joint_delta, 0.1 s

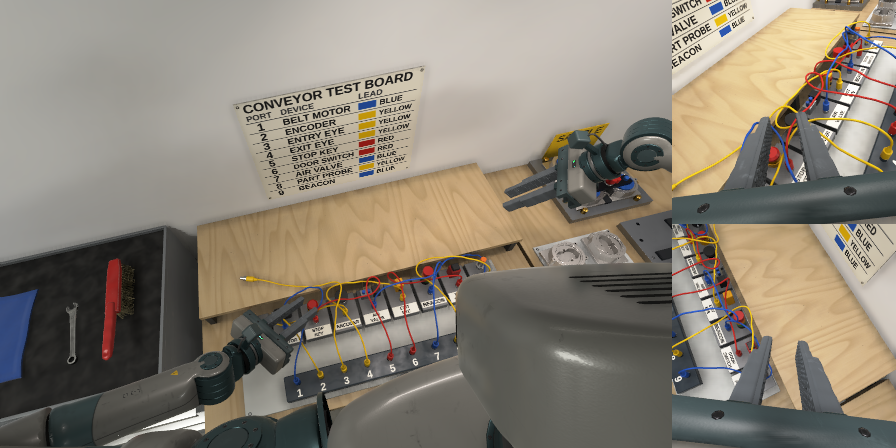R joints 110 86 -120 130 94 -47 -18, 474 -334 1187, 32 48 -82, 84 -54 1, 30. L joints 41 75 -97 140 -23 -24 71, 389 176 1060, 52 -68 -52, -80 -61 -1, 30. Torso joints 935. Base. Camera 78 122 1861, 54 -7 -84, -23 -97 -6

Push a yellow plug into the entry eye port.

R502501501500502498500500 L672498413490798520283500 T498 B500500500
